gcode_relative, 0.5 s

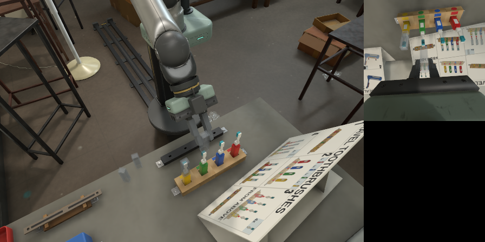R 753 -268 214, 59 0 -81, 0 100 0, 21. Camera 1018 -453 688, -56 27 -78, 50 87 -6

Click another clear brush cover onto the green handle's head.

G91 G1 X0.1 Y-0.8 Z-39.5 A0.0 B0.0 C0.0 S0.0
